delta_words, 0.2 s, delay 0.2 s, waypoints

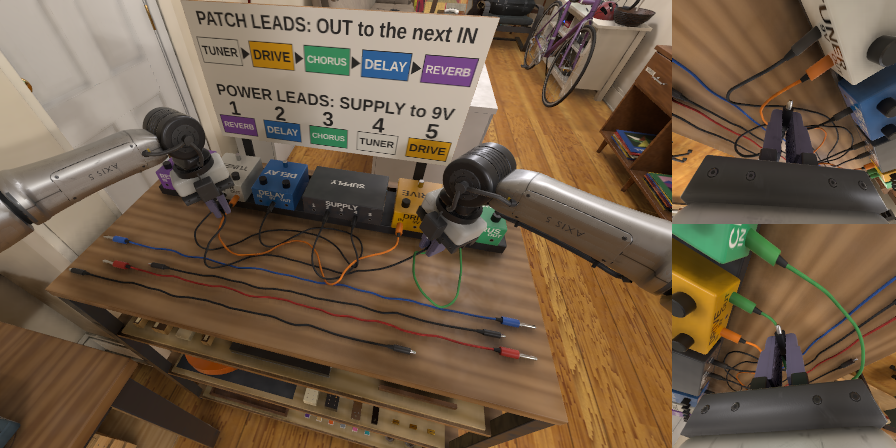R 180 427 347, -11 99 8, 47 12 -87, 9. L -243 427 448, 14 99 2, 86 -14 49, 9. Base. Camera 517, 0 73 68, 100 0 0

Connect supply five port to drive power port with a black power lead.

R left 3 up 1 away 9 tipaway 3 ccw 17 tipleft 1 close 9 L right 116 up 1 near 19 tipaway 2 cw 17 tipright 3 close 9 B500500500
